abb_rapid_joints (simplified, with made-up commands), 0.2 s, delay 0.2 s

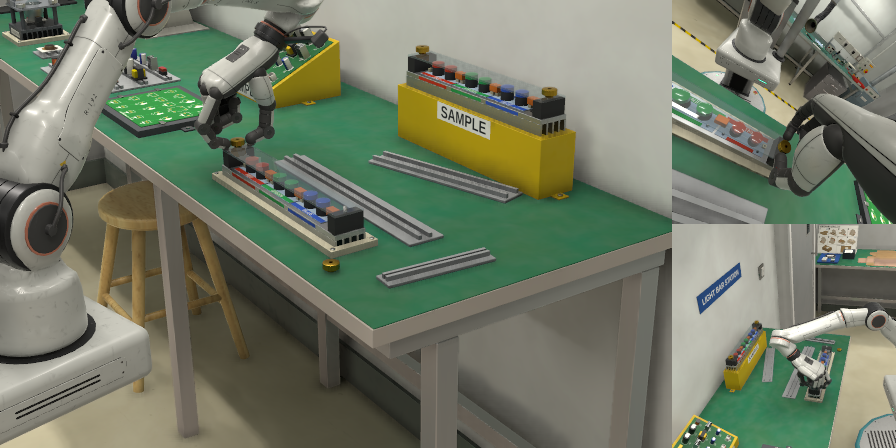R joints -10 38 66 -38 143 152, 565 139 57, -3 2 -100, -96 29 4, 16, tips 26 40 154, 26 90 156, 9 64 89, -14 60 80, -32 59 72. Torso joints 334. Base. Camera -588 -1281 688, 64 66 -39, 71 -71 -3
MoveAbsJ [-10.2,38.1,66.2,-38.2,143.0,151.5], v10, fine, tool0;
g_MoveTo 15.7;
Set_thumb [25.7,40.1,153.6];
Set_index [25.7,90.5,156.0];
Set_middle [9.1,63.7,89.4];
Set_ring [-14.3,60.2,79.7];
Set_little [-31.8,59.1,72.4];
Set_torso [334.2];
Set_base [0.0,0.0,0.0];

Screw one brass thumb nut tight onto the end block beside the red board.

MoveAbsJ [-18.3,39.7,63.9,-68.7,156.4,110.6], v800, fine, tool0;
g_MoveTo 13.5;
Set_thumb [24.7,42.1,154.7];
Set_index [24.7,91.4,156.0];
Set_middle [9.1,61.8,98.6];
Set_ring [-14.2,56.9,85.4];
Set_little [-30.6,57.8,76.0];
Set_base [0.0,-0.2,0.0];
